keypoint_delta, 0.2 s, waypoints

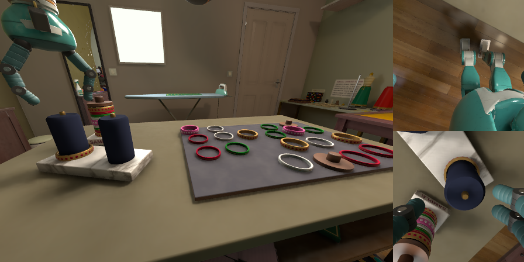R -291 25 294, -2 100 -2, -66 -2 -75, 69, tips 0 -44 146, 12 42 147, -12 43 147. L -274 -112 -8, 0 100 0, 83 0 56, 126, tips 0 75 145, 12 -74 147, -12 -74 147. Base. Head -34 20. Camera 192, 0 34 94, 100 0 0

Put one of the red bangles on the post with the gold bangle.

R536476514497500496503500504t500501500i500500500m500500500 L499500502502501497502500497 B500500500 E501500
